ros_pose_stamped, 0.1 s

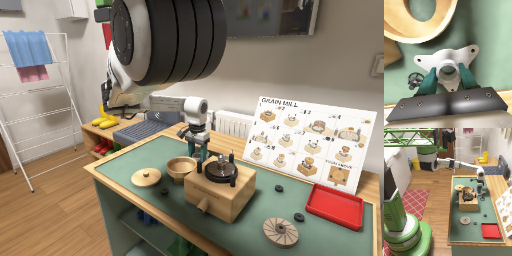R 800 287 46, 0 0 -100, 0 100 0, 53. Camera 149 -194 516, 73 57 -38, 61 -79 -3
pose: {position: {x: 0.8001, y: 0.2871, z: 0.0457}, orientation: {x: 0.001, y: 1.000, z: -0.001, w: 0.000}}
gripper: {position: 0.0532}

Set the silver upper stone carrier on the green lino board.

pose: {position: {x: 0.7998, y: 0.2865, z: 0.0443}, orientation: {x: 0.001, y: 1.000, z: -0.001, w: 0.000}}
gripper: {position: 0.0676}
